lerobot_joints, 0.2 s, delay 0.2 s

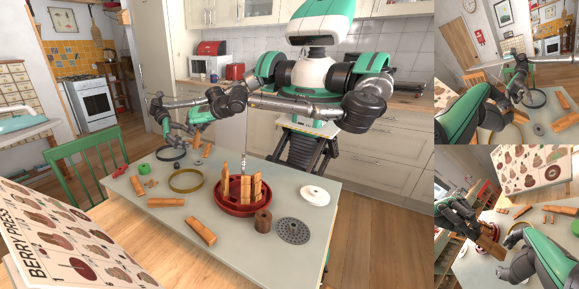R joints 57 42 -32 55 111 -92 10, 539 -252 247, -54 76 -36, 83 42 -36, 44, tips 15 17 125, 24 77 126, 7 77 125, -10 41 66, -22 39 60. L joints 86 11 -76 68 104 -45 -4, 547 -178 312, -18 -45 -88, -56 78 -28, 3, tips 15 -36 125, 24 -53 126, 6 -55 125, -10 -42 56, -22 -42 51. Torso joints 280. Base. Camera 978 359 595, -62 -64 -45, -71 71 -3
{"right_j1.pos": 56.5, "right_j2.pos": 42.3, "right_j3.pos": -32.0, "right_j4.pos": 54.9, "right_j5.pos": 110.6, "right_j6.pos": -91.9, "right_j7.pos": 9.9, "right_grip.pos": 46, "right_thumb_x.pos": 15.4, "right_thumb_y.pos": 17.1, "right_thumb_z.pos": 124.5, "right_index_x.pos": 24.0, "right_index_y.pos": 76.5, "right_index_z.pos": 125.5, "right_middle_x.pos": 6.9, "right_middle_y.pos": 76.6, "right_middle_z.pos": 125.4, "right_ring_x.pos": -9.9, "right_ring_y.pos": 40.6, "right_ring_z.pos": 65.9, "right_little_x.pos": -21.6, "right_little_y.pos": 39.3, "right_little_z.pos": 59.6, "left_j1.pos": 85.9, "left_j2.pos": 10.9, "left_j3.pos": -76.2, "left_j4.pos": 68.0, "left_j5.pos": 103.6, "left_j6.pos": -44.7, "left_j7.pos": -4.3, "left_grip.pos": 4, "left_thumb_x.pos": 14.7, "left_thumb_y.pos": -35.6, "left_thumb_z.pos": 124.5, "left_index_x.pos": 24.0, "left_index_y.pos": -52.9, "left_index_z.pos": 126.2, "left_middle_x.pos": 6.2, "left_middle_y.pos": -55.0, "left_middle_z.pos": 125.2, "left_ring_x.pos": -10.0, "left_ring_y.pos": -42.5, "left_ring_z.pos": 56.1, "left_little_x.pos": -22.0, "left_little_y.pos": -42.3, "left_little_z.pos": 50.9, "t1.pos": 279.8, "forward.pos": 0.0, "left.pos": 0.0, "turn_left.pos": 0.0}

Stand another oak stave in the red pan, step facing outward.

{"right_j1.pos": 55.7, "right_j2.pos": 52.5, "right_j3.pos": -32.7, "right_j4.pos": 80.4, "right_j5.pos": 104.6, "right_j6.pos": -87.2, "right_j7.pos": 5.9, "right_grip.pos": 47, "right_thumb_x.pos": 15.5, "right_thumb_y.pos": 17.1, "right_thumb_z.pos": 124.5, "right_index_x.pos": 24.0, "right_index_y.pos": 76.9, "right_index_z.pos": 125.5, "right_middle_x.pos": 6.8, "right_middle_y.pos": 76.7, "right_middle_z.pos": 125.3, "right_ring_x.pos": -10.0, "right_ring_y.pos": 40.7, "right_ring_z.pos": 65.0, "right_little_x.pos": -21.4, "right_little_y.pos": 39.1, "right_little_z.pos": 59.5, "left_j1.pos": 94.0, "left_j2.pos": 14.1, "left_j3.pos": -86.2, "left_j4.pos": 68.9, "left_j5.pos": 89.1, "left_j6.pos": -44.2, "left_j7.pos": 23.0, "left_grip.pos": 0, "left_thumb_x.pos": 19.4, "left_thumb_y.pos": -59.5, "left_thumb_z.pos": 115.4, "left_index_x.pos": 20.2, "left_index_y.pos": -38.6, "left_index_z.pos": 120.1, "left_middle_x.pos": 5.3, "left_middle_y.pos": -44.0, "left_middle_z.pos": 119.2, "left_ring_x.pos": -10.5, "left_ring_y.pos": -42.0, "left_ring_z.pos": 56.7, "left_little_x.pos": -21.6, "left_little_y.pos": -41.9, "left_little_z.pos": 51.1, "t1.pos": 279.9, "forward.pos": 0.0, "left.pos": 0.0, "turn_left.pos": 0.0}
